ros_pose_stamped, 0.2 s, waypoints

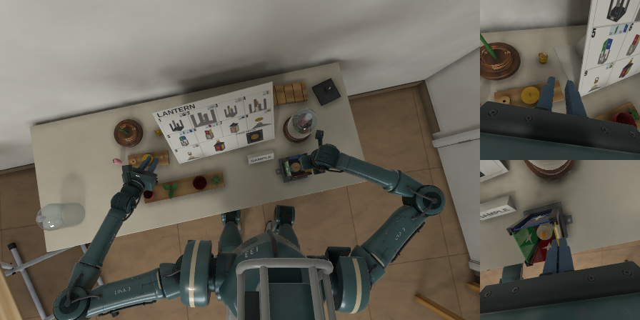R 398 -158 898, -1 0 -100, 24 -97 0, 1. L 389 437 886, 75 -20 -64, -24 -97 2, 19. Base. Camera 288 101 1922, 11 0 -99, 4 -100 0
right_pose: {position: {x: 0.3982, y: -0.1580, z: 0.8979}, orientation: {x: 0.992, y: 0.122, z: -0.003, w: 0.001}}
right_gripper: {position: 0.0008}
left_pose: {position: {x: 0.3892, y: 0.4367, z: 0.8856}, orientation: {x: 0.898, y: -0.107, z: 0.423, w: 0.060}}
left_gripper: {position: 0.0193}
base: {forward: 0.0000, left: 0.0000, turn_left: 0.000}

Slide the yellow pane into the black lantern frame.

right_pose: {position: {x: 0.3982, y: -0.1580, z: 0.8789}, orientation: {x: 0.993, y: 0.122, z: -0.003, w: 0.001}}
right_gripper: {position: 0.0003}
base: {forward: 0.0000, left: -0.0001, turn_left: 0.000}
